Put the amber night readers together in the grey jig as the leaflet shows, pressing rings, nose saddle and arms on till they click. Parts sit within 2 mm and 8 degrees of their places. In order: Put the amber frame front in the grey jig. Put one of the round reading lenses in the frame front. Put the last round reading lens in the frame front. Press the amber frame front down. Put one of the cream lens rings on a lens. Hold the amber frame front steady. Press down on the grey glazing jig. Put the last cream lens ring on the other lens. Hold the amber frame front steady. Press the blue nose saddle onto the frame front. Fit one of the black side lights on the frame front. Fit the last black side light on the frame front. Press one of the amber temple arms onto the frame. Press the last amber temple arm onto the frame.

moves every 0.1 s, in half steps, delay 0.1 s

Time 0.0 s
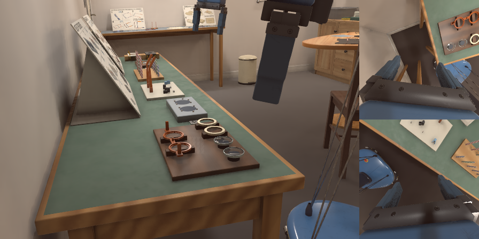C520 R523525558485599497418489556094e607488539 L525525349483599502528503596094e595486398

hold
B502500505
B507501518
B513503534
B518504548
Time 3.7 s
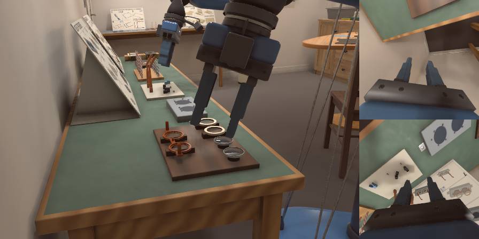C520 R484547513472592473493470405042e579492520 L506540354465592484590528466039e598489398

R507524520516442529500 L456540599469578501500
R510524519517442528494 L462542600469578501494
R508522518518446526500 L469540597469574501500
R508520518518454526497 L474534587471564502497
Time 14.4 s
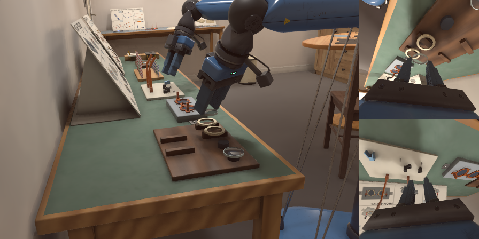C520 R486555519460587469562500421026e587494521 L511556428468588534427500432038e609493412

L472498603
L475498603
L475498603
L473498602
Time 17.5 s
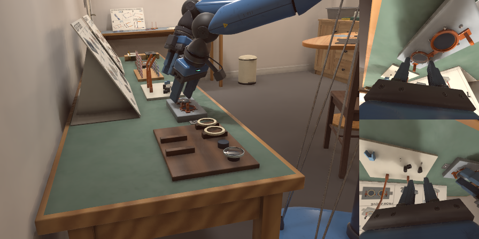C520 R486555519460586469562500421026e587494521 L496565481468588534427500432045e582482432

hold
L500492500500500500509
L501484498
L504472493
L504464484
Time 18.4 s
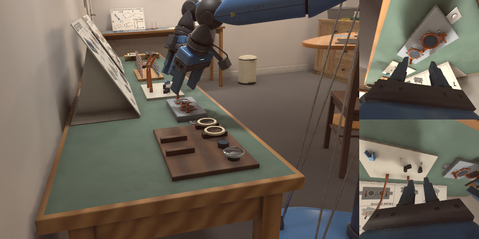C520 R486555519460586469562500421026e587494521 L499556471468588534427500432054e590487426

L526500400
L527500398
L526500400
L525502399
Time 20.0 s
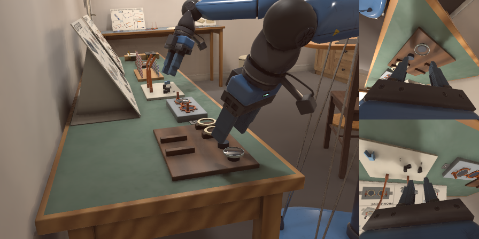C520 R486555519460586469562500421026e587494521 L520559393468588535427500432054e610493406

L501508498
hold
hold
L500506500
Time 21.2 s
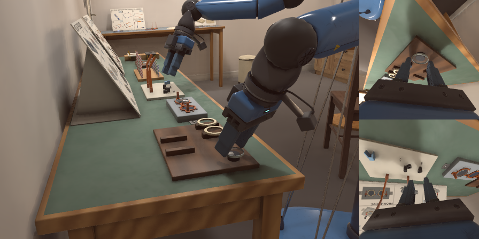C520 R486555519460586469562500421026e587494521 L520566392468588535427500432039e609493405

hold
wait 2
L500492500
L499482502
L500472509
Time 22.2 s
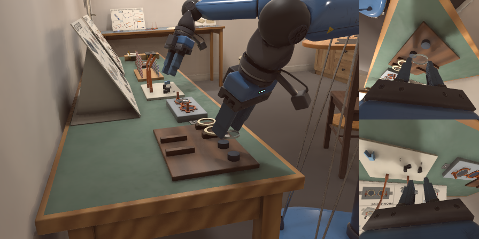C520 R486555519460586469562500421026e587494521 L518558398468588534427500432039e611493407

L475494594
L474498600
L473498602
L473500602
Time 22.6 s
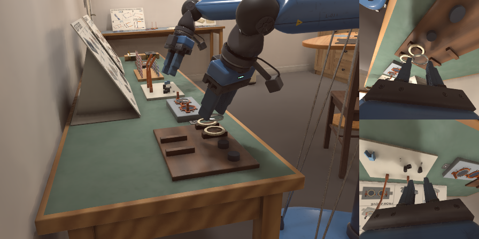C520 R486555519460587469562500421026e587494521 L513556419468588534427500432038e610493410

L473500602
L471498601
L473500602
L471500601
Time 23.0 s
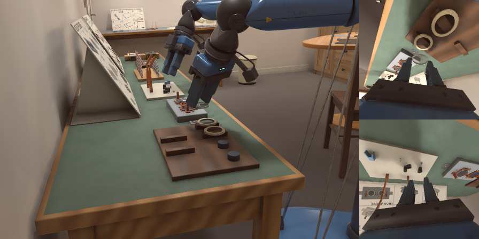C520 R486555519460587469562500421026e587494521 L506556441468588534427500432038e605492414

L474500595
L479506582
L484514565
L489520540
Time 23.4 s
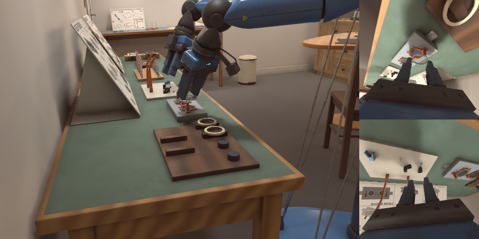C520 R486555519460587469562500421026e587494521 L501558461468588534427500432038e596490420

L494522522
L498518508
L500512500
L501506498
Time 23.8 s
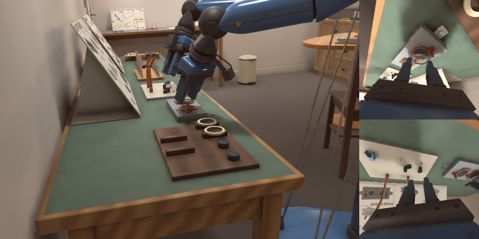C520 R486555519460586469562500421026e587494521 L500562465468588534427500432038e592488423

hold
L500500500
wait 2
L500502500
L501506498
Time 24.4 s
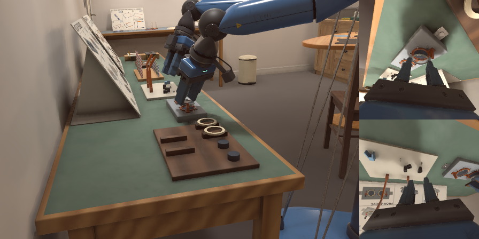C520 R486555519460586469562500421026e587494521 L500563465468588534427500432038e592488423

L503512499
L503512499
L501508498
L500504500
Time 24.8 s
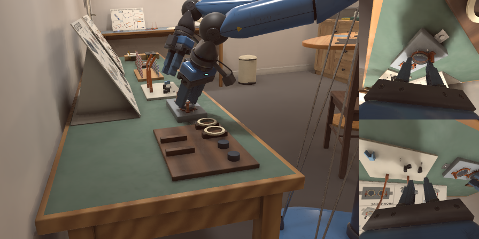C520 R486555519460586469562500421026e587494521 L500565465468588534427500432038e591488423

L500502500
hold
hold
L500500500500500500510
L500500500500500500507
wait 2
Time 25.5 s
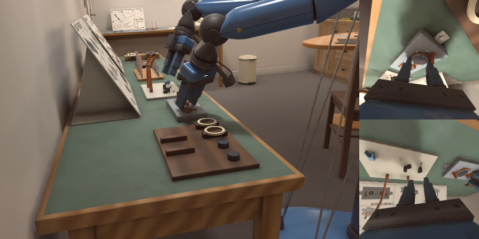C520 R486555519460586469562500421026e587494521 L500566465468588535427500432038e591487423

hold
hold
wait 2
L500492500500500500514
L501484498
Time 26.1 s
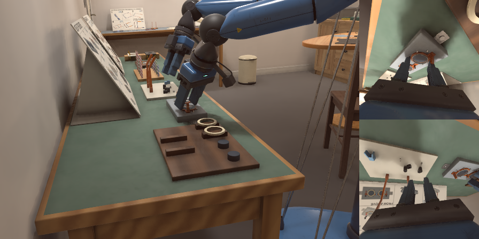C520 R486555519460586469562500421026e587494521 L500566465468588535427500432045e591487423

L501472494
L506466485
L511466467
L517472450
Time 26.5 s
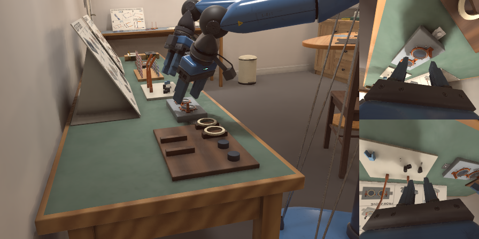C520 R486555519460586469562500421026e587494521 L500560464468588534427500432060e594489422

L524482429502500501500
L527494414
L527504414
L525510422
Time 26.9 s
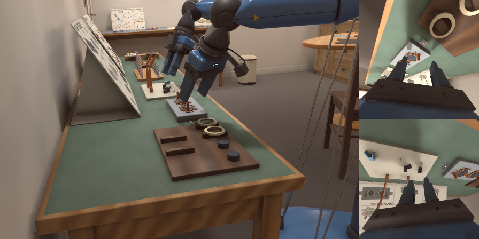C520 R486555519460586469562500421026e587494521 L505556449467588535427500432059e603492416

L519514442
L513516461499500502500
L507516479
L504514493500500500500
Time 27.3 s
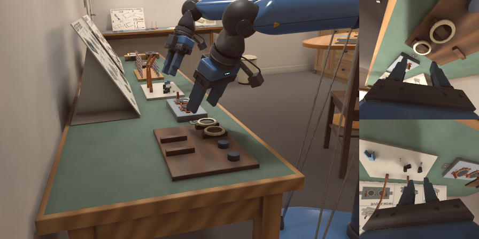C520 R486555519460586469562500421026e587494521 L510559436467587535427500432059e608493413

L501508498
hold
hold
hold
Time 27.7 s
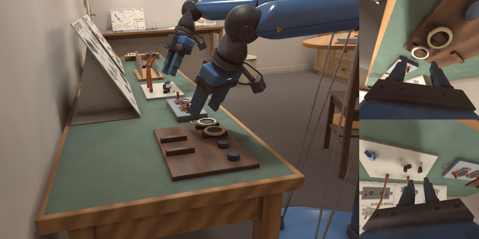C520 R486555519460586469562500421026e587494521 L510561434467587535427500432059e608493413

L502506501
L502512501
L502518501
L500520500500500500460
L500516500500500500460
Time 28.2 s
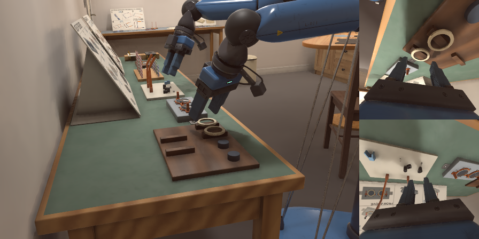C520 R486555519460586469562500421026e587494521 L510563435467587535427500432059e607493413

L500508500500500500460
hold
L503500499500500500460
L503500499500500500490
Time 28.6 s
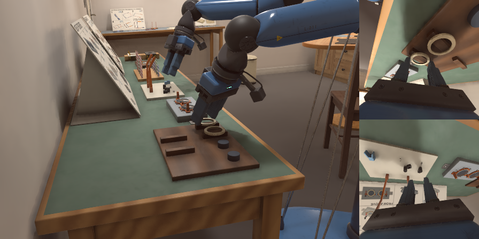C520 R486555519460586469562500421026e587494521 L510566435467587535427500432045e607493413

L500500500500500500490
L500500500500500500490
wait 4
L500494500
L499484502
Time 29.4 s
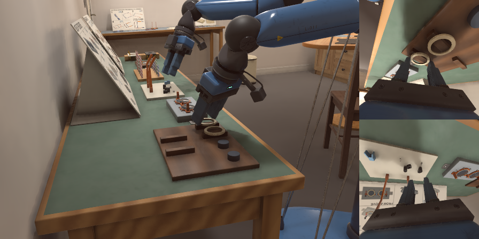C520 R486555519460586469562500421026e587494521 L510566434467587535427500432045e607493413

L498474508
L496466516
L491466532
L485472551
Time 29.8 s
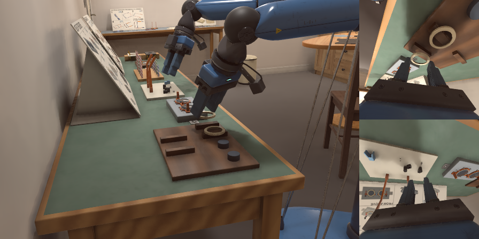C520 R486555519460586469562500421026e587494521 L510560436467588535427500432045e608493413

L479482571
L474492584
L473496593
L472498594
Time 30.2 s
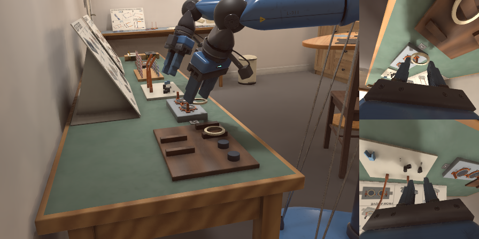C520 R486555519460586469562500421026e587494521 L505556451467588535427500432045e603492417

L472498594
L472500590
L478506577
L484512562
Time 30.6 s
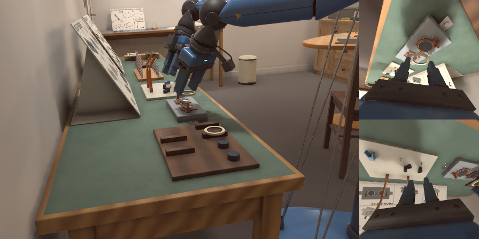C520 R486555519460587469562500421026e587494521 L499557471467588535427500432045e592488425

L489516540
L494518522
L497516510
L499510502
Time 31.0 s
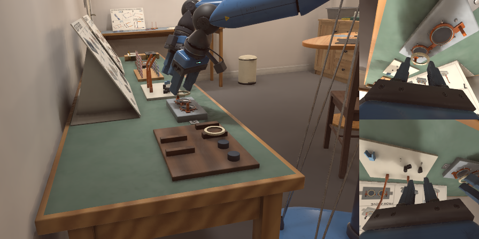C520 R486555519460586469562500421026e587494521 L496560481467588535427500432045e585484430

hold
L501502498
hold
hold
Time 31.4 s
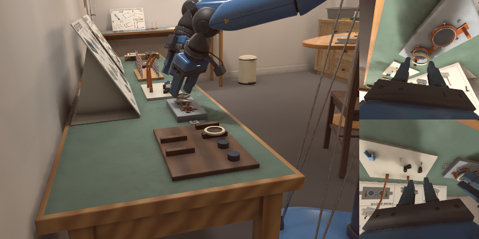C520 R486555519460586469562500421026e587494521 L496562482467588535427500432045e584483431

L500504500
L501508498
L501512498
L501514498
L500514500
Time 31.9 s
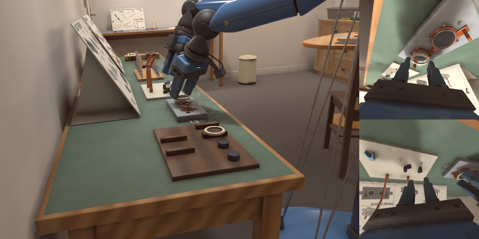C520 R486555519460586469562500421026e587494521 L496564481467588535427500432045e584483431

L500514500
L503518499
L503522499
L503526499
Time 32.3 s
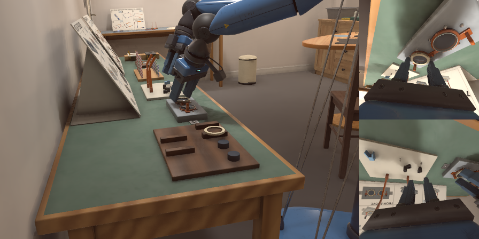C520 R487555519460586469562500421026e587494521 L496565481466587536427500432045e582482432

L503526499
hold
L503526499
hold
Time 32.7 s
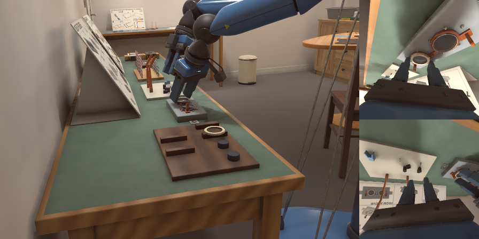C520 R487555519460586469562500421026e587494521 L496565481466587536427500432046e582481432

L496502500500500500500
hold
L496502500
hold
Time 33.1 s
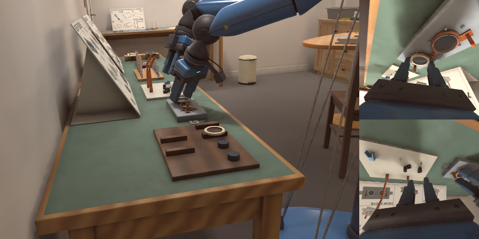C520 R487555519460586469562500421026e587494521 L496566481467587536426500432046e582481432

hold
L497502501
L500500500
hold
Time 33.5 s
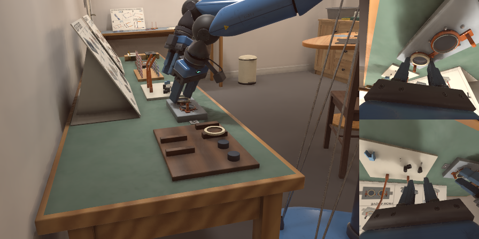C520 R486555519460586469562500421026e587494521 L496566481467587536427500432045e582482431

hold
L500500500500500500510
L500498500498500499506
hold
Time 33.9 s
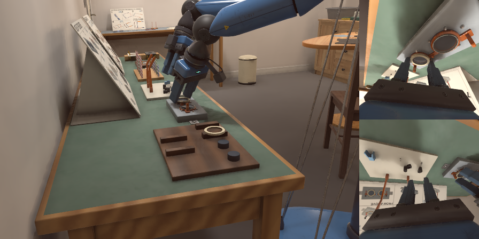C520 R486555519460586469562500421026e587494521 L496566481467587536427500432045e583482431

hold
hold
hold
hold
L503492499
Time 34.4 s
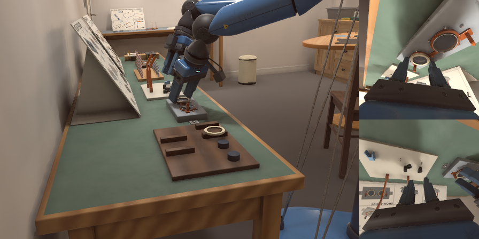C520 R486555519460586469562500421026e587494521 L496566481467588535427500432051e582482432

L503482499
L503470490
L506462478
L513468457
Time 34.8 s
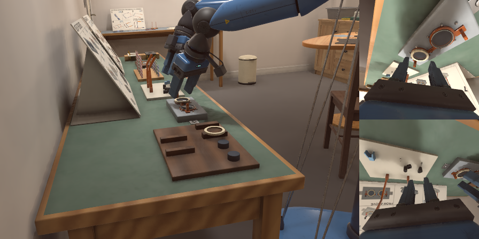C520 R486555519460586469562500421026e587494521 L496561480467588535427500432051e585483430

L519476437500500500503
L525486415
L526496400500500500504
L527500394
